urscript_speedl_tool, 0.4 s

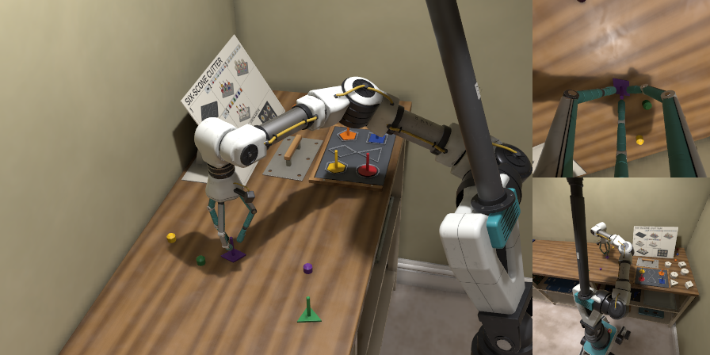R -160 1022 1147, 0 100 -1, -95 0 -30, 24, tips 0 -18 200, 16 9 200, -15 9 200. Base. Camera 1074, -4 59 81, 100 7 0

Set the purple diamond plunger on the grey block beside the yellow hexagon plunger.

speedl(in_tool([0.000, 0.000, 0.001, 0.00, 0.00, 0.00]), a=5)
rq_move(230)
set_thumb([0.000, 0.013, 0.001])
set_index([-0.011, -0.005, 0.000])
set_middle([0.007, -0.006, 0.000])
set_base([0.000, 0.000, 0.000])
